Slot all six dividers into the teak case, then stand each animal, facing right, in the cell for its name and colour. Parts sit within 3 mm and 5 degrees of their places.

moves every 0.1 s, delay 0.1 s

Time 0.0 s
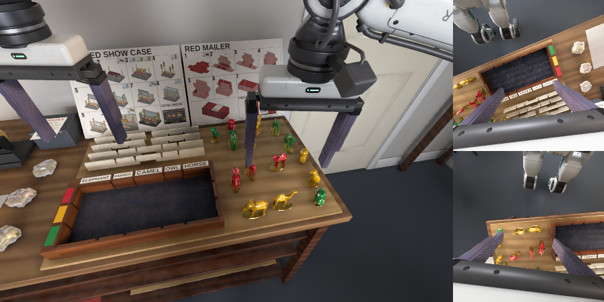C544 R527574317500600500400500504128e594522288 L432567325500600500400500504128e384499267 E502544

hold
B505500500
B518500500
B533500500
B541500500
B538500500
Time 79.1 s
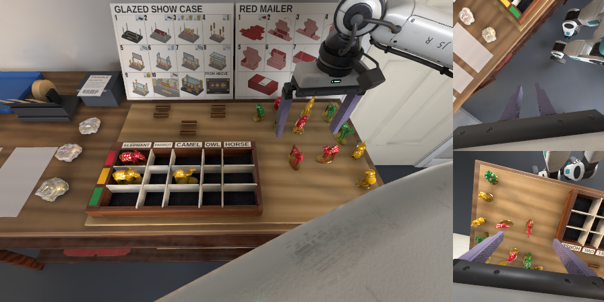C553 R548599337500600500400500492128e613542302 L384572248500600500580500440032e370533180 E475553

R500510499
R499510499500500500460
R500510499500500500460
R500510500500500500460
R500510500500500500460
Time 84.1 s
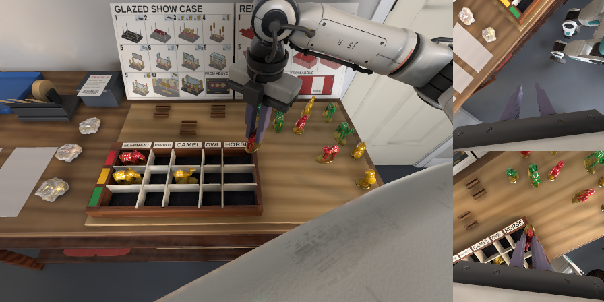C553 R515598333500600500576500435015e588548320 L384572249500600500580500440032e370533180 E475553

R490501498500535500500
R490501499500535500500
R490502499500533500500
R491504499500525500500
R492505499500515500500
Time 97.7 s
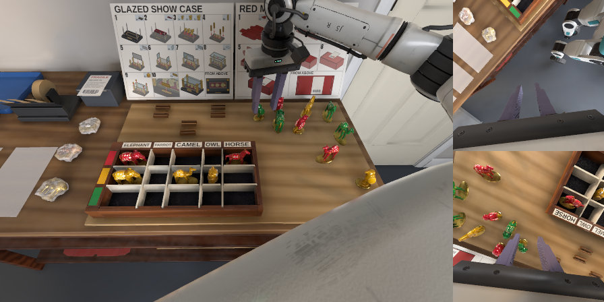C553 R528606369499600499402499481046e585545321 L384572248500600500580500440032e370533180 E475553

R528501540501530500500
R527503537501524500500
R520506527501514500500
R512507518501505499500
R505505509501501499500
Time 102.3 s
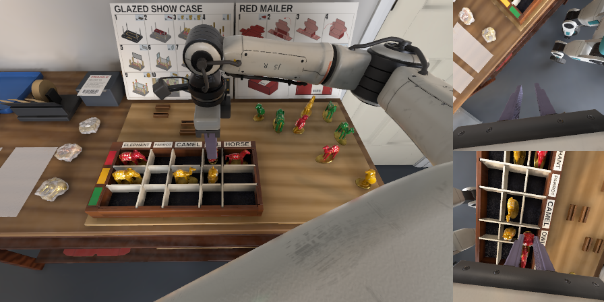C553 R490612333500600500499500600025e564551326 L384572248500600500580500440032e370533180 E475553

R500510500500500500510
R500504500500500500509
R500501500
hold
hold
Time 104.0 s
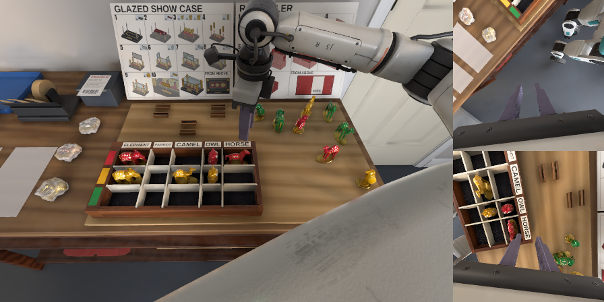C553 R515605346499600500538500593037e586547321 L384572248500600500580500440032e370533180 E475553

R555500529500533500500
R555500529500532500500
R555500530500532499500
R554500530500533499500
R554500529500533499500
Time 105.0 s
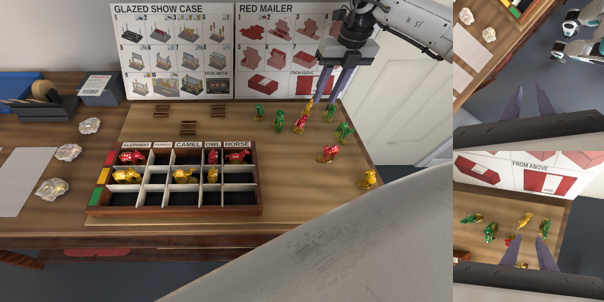C553 R575606378499600500600501496037e605543309 L384572248500600500580500440032e370533180 E475553

R520507512501504499500
R509506506
hold
hold
hold
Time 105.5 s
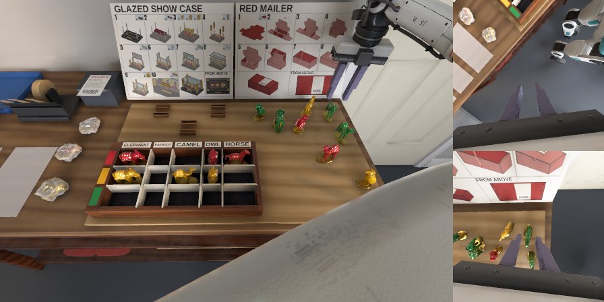C553 R586608383500600500599500484037e603543311 L384572248500600500580500440032e370533180 E475553

R500507500
R500515500
R499521500
R499522500e499503500
R500517500
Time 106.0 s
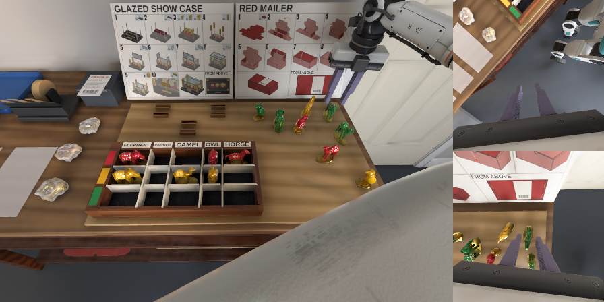C553 R586614384500600500599500484037e603545310 L384572248500600500580500440032e370533180 E475553

R500511500500501500463
R500506500
hold
hold
hold
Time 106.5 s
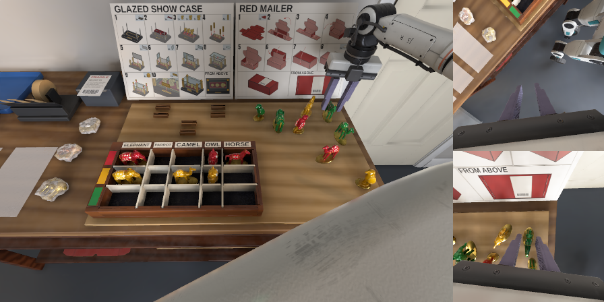C553 R586619384500600500599500484037e602546311 L384572248500600500580500440032e370533180 E475553

hold
R500498500
R500489500
R500476500
R499461499
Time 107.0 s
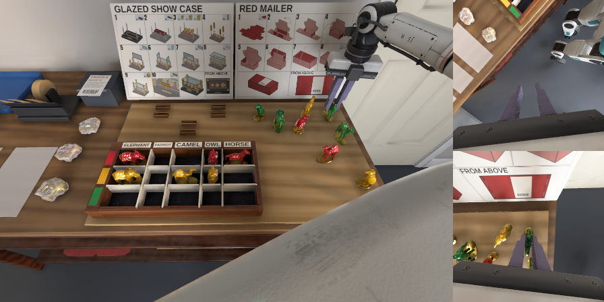C553 R586618383500600500599500484016e603545311 L384572248500600500580500440032e370533180 E475553

R496452496500499500500
R483461483500493500500
R469477469500486500500
R461490461499479500500
R458498458499473501500
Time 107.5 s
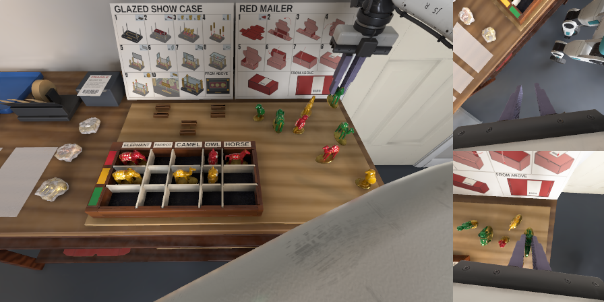C553 R578598377501600501600499494016e608540307 L384572248500600500580500440032e370533180 E475553

R457501457499470501500
R457501457498470500500
R456501457498470500500
R456501458499469501500
R457501457499469501500
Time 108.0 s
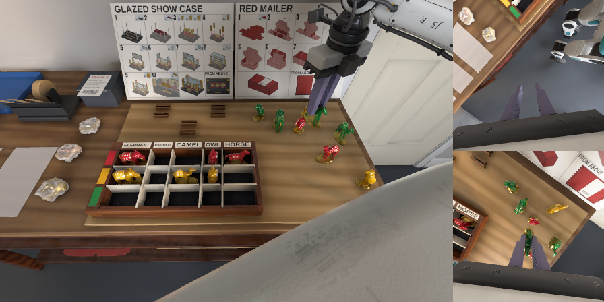C553 R556597354501600501589499546016e611540304 L384572248500600500580500440032e370533180 E475553

R457501457499470501500e488501511
R457501458499470500500
R457501458499470500500
R457501457499470500500
R458501458499470501500
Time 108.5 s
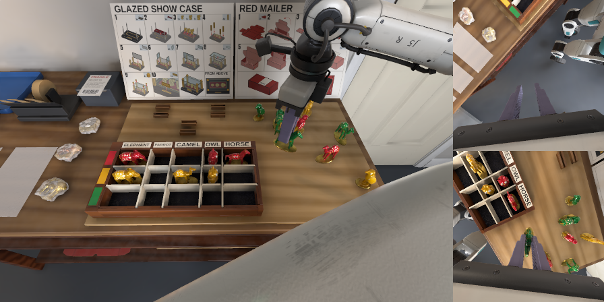C553 R532598331501600501549499587016e603542311 L384572248500600500580500440032e370533180 E475553

R458500458499471501500
R459502459499474500500
R464510464499482500500
R471519472499491500500
R484522484
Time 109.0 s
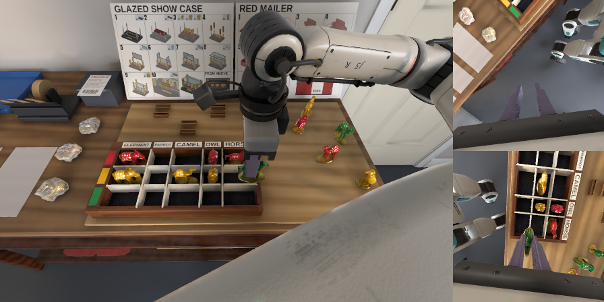C553 R510600309501600501502499600016e582547322 L384572248500600500580500440032e370533180 E475553

R495520495500499501500
R500511500500500501500
hold
R500500500
R500500500
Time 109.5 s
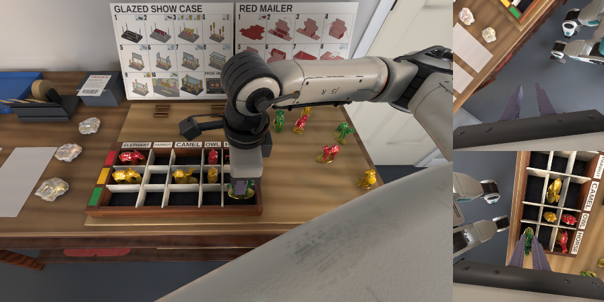C553 R506607305500600500499500600016e578552323 L384572248500600500580500440032e370533180 E475553

R500501500
R499508500
R498515499
R499519499
R500518500e503504498
R500514500
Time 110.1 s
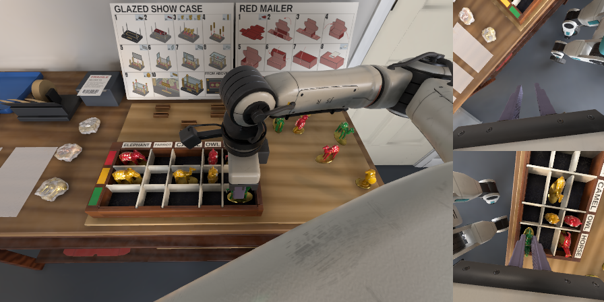C553 R505613305500600500499500600016e578554322 L384572248500600500580500440032e370533180 E475553

R500509500500500500510
R500505500500500500508
hold
hold
hold
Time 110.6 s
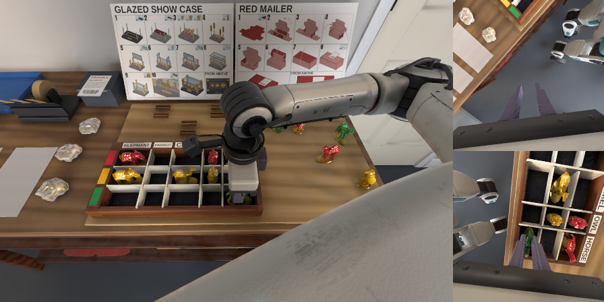C553 R505618305500600500499500600016e578556322 L384572249500600500580500440032e370533180 E475553

hold
hold
hold
R500489500
R503477500
R514472503500501500500
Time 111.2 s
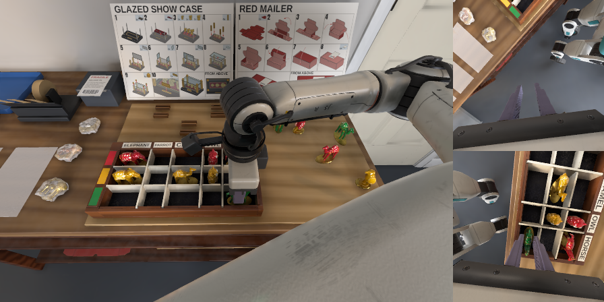C553 R505615305500600500499500600024e578555322 L384572248500600500580500440032e370533180 E475553

R528474507500502500522
R542484511500504500500
R552494513500506500500
R556500513500507500500
R557501513500507499500
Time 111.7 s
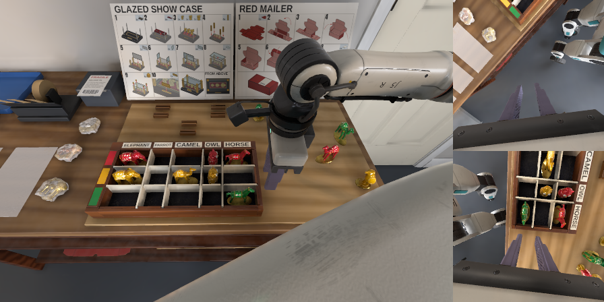C553 R526605309499600500507500600044e598547314 L384572248500600500580500440032e370533180 E475553

R557500511500507499500
R557500509499507499500
R557500503500507500500
R557500497500507500500
R557500489500507499500e523473436
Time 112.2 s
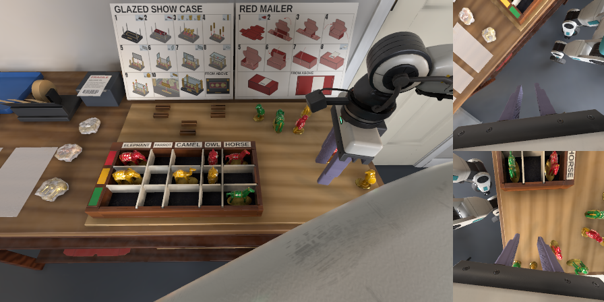C553 R557606313499600500520500598046e624533286 L384572248500600500580500440032e370533180 E475553

R555500482500508499500e516474432
R551501479500507500500
R546502479500505499500
R533505484500503499500
R520508491
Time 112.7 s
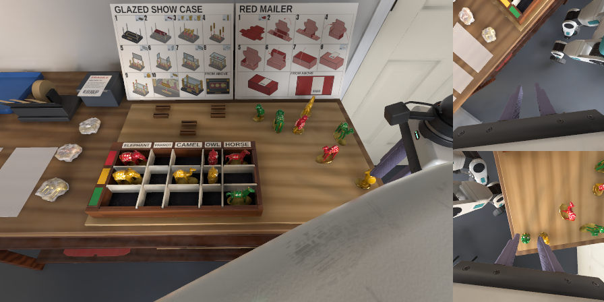C553 R584607303500600500531500595046e631519250 L384572248500600500580500440032e370533180 E475553

R510505496
R503501499
R500500500
hold
R500502500
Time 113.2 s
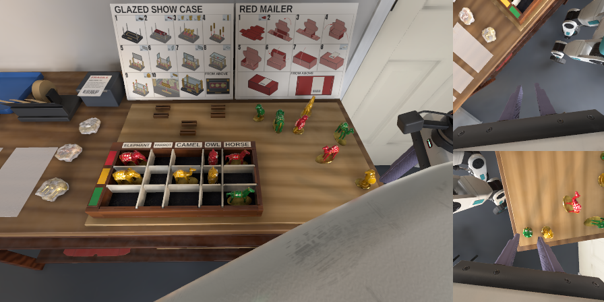C553 R588608302500600500531500595046e630517244 L384572248500600500580500440032e370533180 E475553

R498512500
R497523500
R498524500
R500519500500500500460e501506509
R500510500500500500460
